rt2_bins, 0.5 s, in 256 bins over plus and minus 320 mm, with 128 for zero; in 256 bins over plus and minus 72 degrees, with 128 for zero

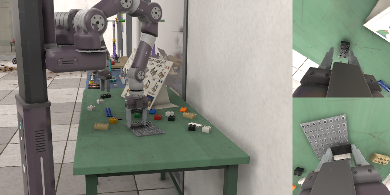R 275 -153 35, -1 0 -100, -99 14 1, 63. L 408 569 52, 1 0 -100, 26 -97 0, 48. Base. Camera -387 -1476 480, 46 86 -22, 88 -47 0

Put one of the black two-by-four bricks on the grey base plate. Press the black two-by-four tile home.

0 129 128 126 128 128 128 111 127 124 124 128 128 129 125 128 128 128
